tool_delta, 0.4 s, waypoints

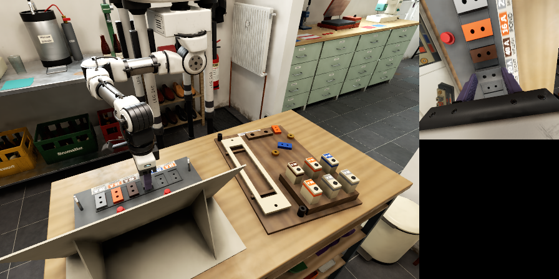R -206 509 484, -10 99 2, -46 -6 89, 53. Base. Camera 579, -1 60 80, 100 1 0

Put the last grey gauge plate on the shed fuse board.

R498498511500500500490 B500500500
